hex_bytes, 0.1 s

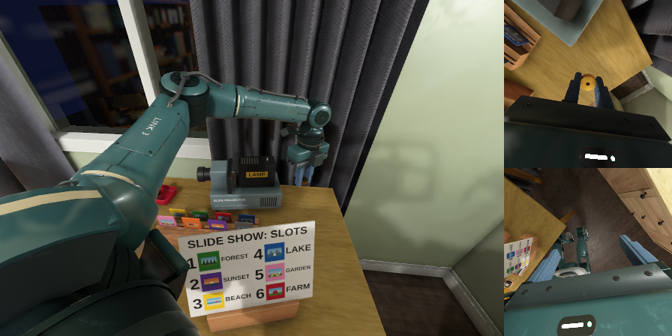R 412 90 -17, 0 100 0, 75 0 -66, 110. L 156 364 469, 1 100 0, 88 -1 47, 25. Base. Head 41 34. Camera 505, 0 56 83, 100 0 0

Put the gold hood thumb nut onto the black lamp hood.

8008008008008008000008BA7CC77D8067FC640D8C800800800800800
